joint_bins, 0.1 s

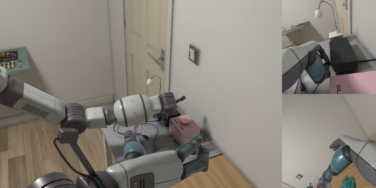R joints 33 68 3 121 -95 44 -101, 626 -307 613, 30 92 -26, 95 -31 2, 119, tips 21 -14 152, 30 130 154, 6 130 155. L joints 50 16 -3 58 -26 -101 112, 771 534 35, 18 13 -98, 51 -86 -2, 0, tips 18 -46 130, 27 -72 136, 9 -56 79. Torso joints 551. Base. Camera 541 -753 994, 8 85 -51, 99 -10 -1

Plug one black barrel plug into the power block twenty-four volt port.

128 128 129 128 128 128 128 255 128 128 128 128 128 128 128 128 128 127 128 128 129 128 127 128 0 127 130 129 127 125 129 128 128 128 128 128 128 128
